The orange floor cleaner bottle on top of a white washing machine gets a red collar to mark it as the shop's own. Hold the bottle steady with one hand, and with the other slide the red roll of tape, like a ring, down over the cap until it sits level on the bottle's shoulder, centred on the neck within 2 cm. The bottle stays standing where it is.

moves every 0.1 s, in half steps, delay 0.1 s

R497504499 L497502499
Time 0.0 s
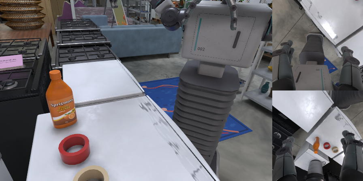C530 R461513459500600500592500460126t500425646i512574647m488574647e499476542 L559521397500600500408500540126t500575645i512426647m488426647e650480386

R497506497 L497506499
R495514498e501508497 L495514498e496522489
R495524498e500520496 L494524496e492542479
R494536496e500534496 L494536496e491554476
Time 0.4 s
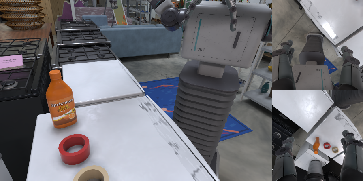C530 R461515459500600500591500460126t500425646i512574647m488574647e499476542 L559523398500600500408500540126t500575645i512426647m488426647e650481385

R496542495502500499500e500542496 L496542495502500499500e493558477
R497552497e500548496 L497550497e492566473
R497558497e501552497 L497558497e491570471
R495558498e501552497 L497556497e492566473
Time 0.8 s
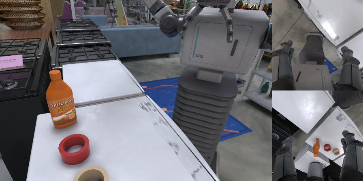C530 R461524459500600501591500460126t500425646i512574647m488574647e499485541 L559532397500600501408500540126t500575645i512426647m488426647e648494380

R495552498e500552496 L497552499e491562476
R497546497e502550495 L496546500e490558478
R497546499e502550495 L496546500e490558478
R497548499e502550495 L497548497e490558478
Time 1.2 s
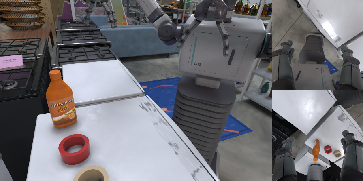C530 R461535458500600501591500460126t500425646i512574647m488574647e499496541 L559542397500600501408500540126t500575645i512426647m488426647e646507374

R497546499e502548493 L497546497501500497500e490556478
R497542499502500499500e503546492 L497542499e490552480
R496546500e503550492 L498546501e490556478
R496546500e503552492 L497544499e490558478
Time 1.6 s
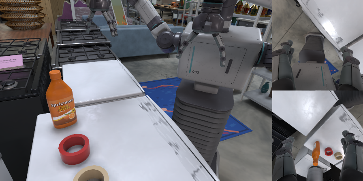C530 R461544458500600501591500460126t500425646i512574647m488574647e500506540 L559551396501600501408500540126t500575645i512426647m488426647e644519370

R497548499e504554494 L496546500e489560476
R497546499e505554492 L496546500e489558476
R497546499e505554492 L497546499e489558476
R498548501e505556492 L498546501e487562477
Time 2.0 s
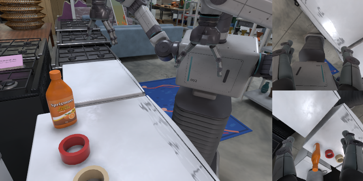C530 R460553458500600501592500460126t500425646i512574647m488574647e500517538 L559561396501600501408500540126t500575645i512426647m488426647e641531366

R498550501e505558492 L498548501e486564475
R496546501e507556491 L498546501e484562476
R498544501e507556491 L498544501e485560478
R498544501e507556491 L498542501e485558478
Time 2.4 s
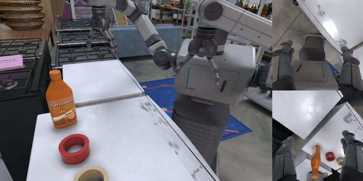C530 R460562458500600501591500460126t500425646i512574647m488574647e502529537 L559570396501600501408500540126t500575645i512426647m488426647e638544361

R499544503e507558491 L499544503e483560477
R499546503e507560491 L499544503500500500500e481562477
R499542503e509558490 L497542503e479560478
R500542504e511558489 L499540503e479560480
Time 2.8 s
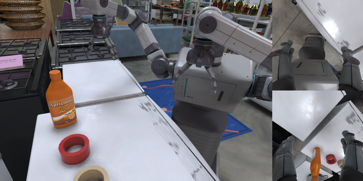C530 R461571458500600501591500460126t500425646i512574647m488574647e503541535 L559579396500600501408500540126t500575645i512426647m488426647e635556356

R500534504e513556489 L500534504e478556483
R500528506497500499500e512556487 L500528506498500501500e477552485
R500518506e510540492 L500516506e481536490
R500508506498500501500e506518498 L500506506e490516497
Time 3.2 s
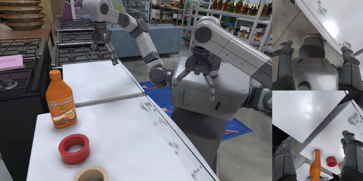C530 R461577458500600500591500460126t500425646i512574647m488574647e506553533 L559585396500600501408500540126t500575645i512426647m488426647e630567353

R500500506 L500498506
hold
hold
hold
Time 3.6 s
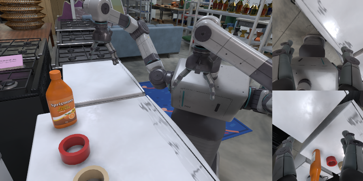C530 R461577459500600500591500460126t500425646i512574647m488574647e507555533 L559584397500600500408500540126t500575645i512426647m488426647e629569352

R498504501 L498504501
R500492506e501490504 L500490506498500501500e502488506
R502474510498500501500e502468512 L501472508e507468512
R501460508e502446516 L502458510498500501500e511454517
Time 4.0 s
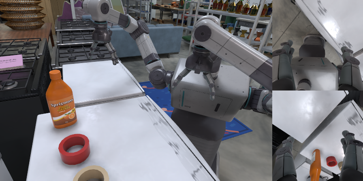C530 R461576459500600500591500460126t500425646i512574647m488574647e507555533 L559583397500600500408500540126t500575645i512426647m488426647e629569353

R501460504e497436514 L500460504e512456515
R497478497e491446505 L497476497e507472508
R492498490502500499500e493470498 L494498490502500499500
hold
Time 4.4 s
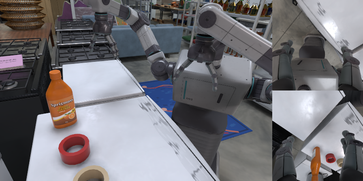C530 R462568460499600499591500460126t500425646i512574647m488574647e506543536 L560575398499600499408500540126t500575645i512426647m488426647e631560356

hold
hold
R500500504
R500502500500498500500 Lt500498500i500502500m500502500
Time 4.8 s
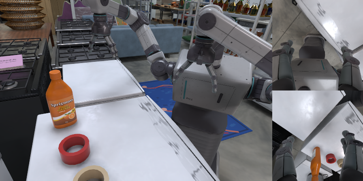C530 R461568459500600500591500459126t500425646i512574647m488574647e506542535 L559576397500600500408500540126t500575645i512426647m488426647e631560355

R499494481503490501500e477500485 L492504501503498501500t500492500i500508500m500508500
R498484460506480504500e456498468 L485506499507494502500t500488500i500512500m500512500e504496500
R496476444508472505500e455486451 L478508498510492503500t500489500i500511500m500511500e507494502
R496470435509466507500 L476508499510492505500t500492500i500502500m500502500e507492502
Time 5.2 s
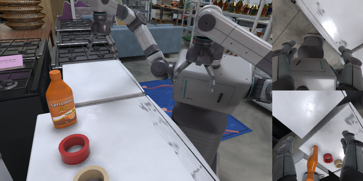C530 R461566454498600503595503469126t500425646i512574647m488574647e501542532 L557576397499600503407498538113t500566646i512436647m488436647e631560355

R501468429510464509500 L477508500510492505500t500497501i500503501m500503501e504500499
R500470427510464509500 L475506501511490506500t500505500i500501500m500501500e504496500
R499476425509462507500e473478425 L474510499511490506500t500501499i500504499m500504499e504500499
R499476425507462508500e472486427 L474508499511492506500t500498499i500503499m500503499e504498499
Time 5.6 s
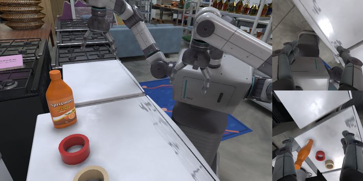C530 R461559439490599509599510494126t500425646i512574647m488574647e496534518 L553578397495599510405492531107t500564646i512439647m488439647e632559355

R499480425507464508500e485482427 L474510499510492505500i500499500m500499500
R499478425508464510500e500472427 L475506501510490505500t500488501i500508501m500508501
R503480424510462509500e490480424 L477508500511490506500t500499500i500501500m500501500
R503486424510462509500e488488425 L475510501511490506500t500498500i500503500m500503500
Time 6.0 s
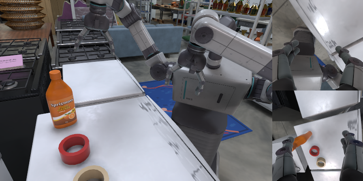C530 R460554423482598512596515522126t500425646i512574647m488574647e493530503 L547579397491598517404486524096t500556646i512443647m488443647e632560355

R500492423509464507500e492490428 L474508499511492506500t500504499i500497499m500497499
R498494423507464508500e492494428 L475508501510492505500
R500496423508462510500e495496431 L475506501510490505500
R500504423508462510500e499496432 L475508501510490505500
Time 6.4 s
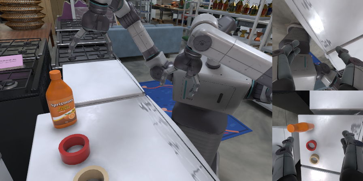C530 R461551406474596513586518547126t500425646i512574647m488574647e491528488 L542581396485596524403481517100t500559645i512442646m488442646e631563354

R502510422510462509500e498502432 L475508501511490506500
R501516425507464508500e486514435 L477510500511492506500
R500524427507464508500e481522439 L477508500511492506500
R499530430508464510500e481522445 L475508501510490505500
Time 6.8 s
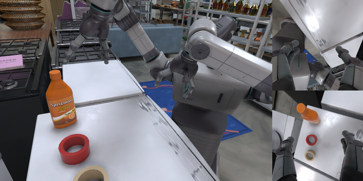C530 R461554389465593511569518570126t500425646i512574647m488574647e489529473 L537582396480593531403476509100t500559645i512442646m488442646e630566353

R500538434510462509500e483522451 L475508501510490505500
R500546438510462509500e485522456 L477508500508490505500
R498558445510462509500e487522466 L477510500509492507500
R498564449508462510500 L474510499511492506500
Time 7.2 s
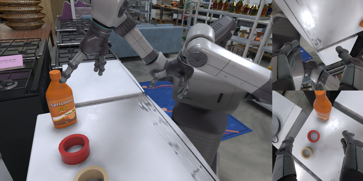C530 R460562375456590507547516587126t500425646i512574647m488574647e485534463 L532583396474590536404472500100t500559645i512442646m488442646e629569352

R499566458507464508500 L475508501511490506500
R497570465509462507500e480524486 L475506503511490506500
R496574474509464507500e469534491 L477508502510490505500
R493578477507462508500e468534495 L476510499510492505500
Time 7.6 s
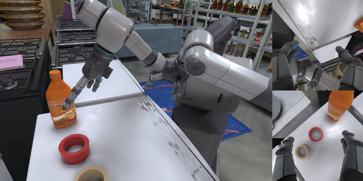C530 R460575366450587501521511597126t500425646i512574647m488574647e483537458 L527585396468585541405468492100t500559645i512442646m488442646e628573351

R494578483507464508500e475526501 L474510499510492505500
R496578489510464509500e478522504 L477508500511490506500
R495582491510462509500 L475508501511490506500
R493580494509462507500 L477508500510492505500
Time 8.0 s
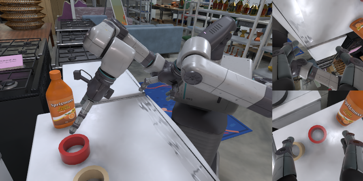C530 R459592362445583493495505600126t500425646i512574647m488574647e477543459 L522586395462581545407466483100t500559645i512442646m488442646e627577350

R496564500506472504500 L481508501508494503500
R496542501503482503500 L488506502505494502500
R499520503503490501500 L495502504
L497502503
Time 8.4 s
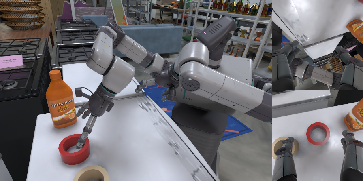C530 R458603361444582487477500597126t500425646i512574647m488574647e473547461 L519587395459577548409465477100t500559645i512442646m488442646e627579350

R499502503500500500500
hold
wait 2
R500500504
R498500505 L498502505
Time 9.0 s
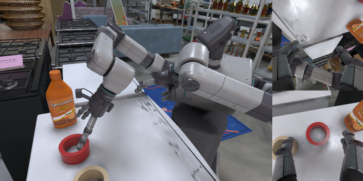C530 R458603361444582487476500597126t500425646i512574647m488574647e473547461 L519587395458577548409465477100t500559645i512442646m488442646e627579350

hold
hold
R499502503
hold
R494514502t500503500i500498500m500498500
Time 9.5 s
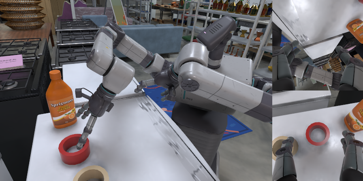C530 R458603361444582487476500597126t500425646i512574647m488574647e473547461 L518588396458577548409465477100t500559645i512442646m488442646e627579350

R484542498t500506503i500495502m500495502
R476566494t500501500i500499500m500499500
R474578493t500503501i500497501m500497501e485528484 L499502503
R476576494t500512502i500491502m500491502e483530485
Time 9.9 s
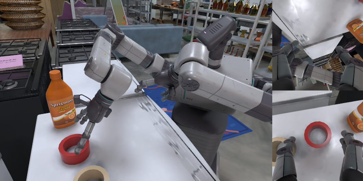C530 R455611360444582487476499597125t500429647i512571648m488571648e472549460 L519588396458577548409465477100t500559645i512442646m488442646e627579350

R480562499t500499499i500501499m500501499
R487538501t500501500i500499500m500499500
R494520502t500507501i500494501m500494501
Rt500497499i500502499m500502499
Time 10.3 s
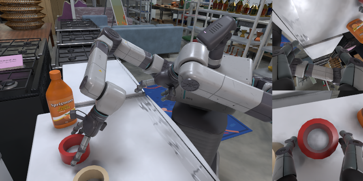C530 R451623359444582487476500597119t500432647i512568648m488568648e469554457 L519588396458577548409465477100t500559645i512442646m488442646e627579350

R499502503
Rt500492497
Rt500503498i500498499m500498499
Rt500511499i500491499m500491499
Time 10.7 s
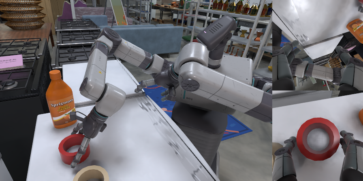C530 R451624359444582487476500597122t500430646i512569647m488569647e469554457 L519588396458577548409465477100t500559645i512442646m488442646e627579350

Rt500513500i500489500m500489500
Rt500510500i500489500m500489500
Rt500506500i500489500m500489500
Rt500499501i500499500m500499500
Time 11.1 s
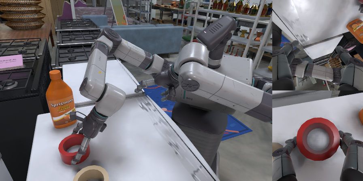C530 R451624359444582487476500597100t500442646i512559647m488559647e469554457 L519588396458577548409465477100t500559645i512442646m488442646e627579350

Rt500505502i500494501m500494501
Rt500517503i500489502m500489502
Rt500521501i500485501m500485501
Rt500521501i500482500m500481500
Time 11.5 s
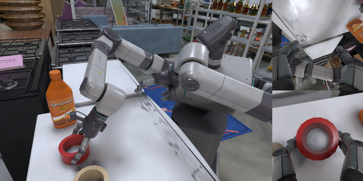C530 R451624359444582486476500597097t500441647i512556647m488556647e469554457 L519588396458577548409465477100t500559645i512442646m488442646e627579350

Rt500524499i500481500
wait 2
R499470503
R499434503
R499400503498496501500
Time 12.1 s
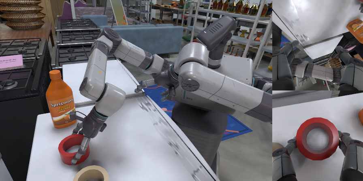C530 R451623359444582487476499597095t500442646i512555647m488555647e469554458 L519588396458577548409465477100t500559645i512442646m488442646e627579350

R501390504500490500500
R498384505500486500500e507480525
R496386506500484500500e506484521
R495390508500484500500e508484521
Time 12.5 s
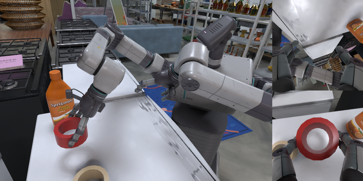C530 R451600359445582483470500595095t500442646i512555647m488555647e471548462 L519587396458577548409465477100t500559645i512442646m488442646e627579350

R495386510500484500500e513478518
R493386516500484500500e513480517
R489390521500484500500e511482517 L497500503501500502500
R481392535500484500500e506486526 L481506501508494505500
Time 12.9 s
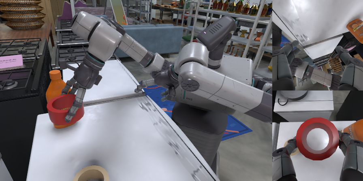C530 R450577361448582477459500591095t500442646i512555647m488555647e473545467 L519588396458577548409465477100t500559645i512442646m488442646e627579350

R472402549500486500500e502492533 L463514499516486509500
R461422566498486501500 L450520498523480510500
R452444581500484500500 L441522497527478513500
R444466594500484500500 L435522497529476515500
